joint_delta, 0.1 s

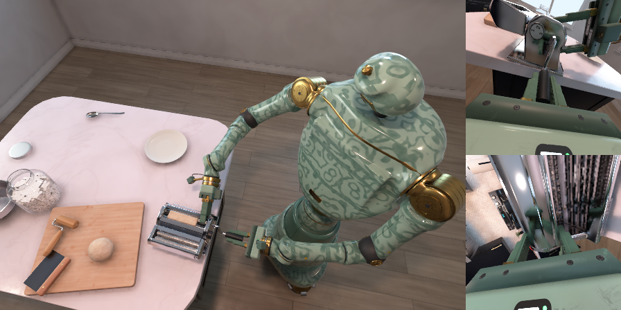R joints 22 38 -30 102 78 -45 -102, 529 -159 89, 60 65 -46, -36 -30 -89, 54. L joints 12 5 -36 86 71 -23 136, 473 -72 27, 60 -78 -18, -77 -63 13, 21. Torso joints 430. Camera 669 208 1017, -34 -48 -81, -83 55 2

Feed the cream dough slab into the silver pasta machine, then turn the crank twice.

R508497491489495483513475 L532523459482600512420479
